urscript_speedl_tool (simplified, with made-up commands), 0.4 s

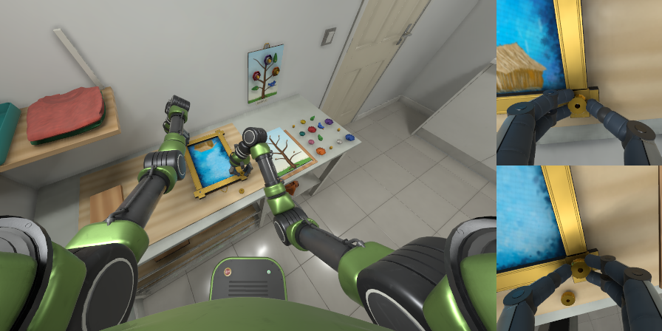R -31 684 431, 4 100 1, 94 -5 32, 15, tips 0 -17 144, 12 16 146, -12 15 146. L -367 684 626, 4 100 1, -96 4 -26, 15, tips 0 16 144, 12 -15 145, -12 -16 145. Base. Head 0 55. Camera 1538, 0 82 57, 100 0 0

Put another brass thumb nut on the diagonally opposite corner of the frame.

right: speedl(in_tool([0.001, 0.000, -0.001, 0.00, -0.02, 0.50]), a=5)
right: rq_move(255)
right: set_thumb([0.000, -0.007, 0.004])
right: set_index([0.000, 0.006, 0.002])
right: set_middle([0.000, 0.003, 0.002])
left: speedl(in_tool([-0.003, -0.001, 0.001, 0.00, 0.02, 0.52]), a=5)
left: rq_move(255)
left: set_thumb([0.000, 0.004, 0.004])
left: set_index([0.000, -0.003, 0.004])
left: set_middle([0.000, 0.000, 0.000])
set_base([0.000, 0.000, 0.000])
set_head([0.00, 0.00])
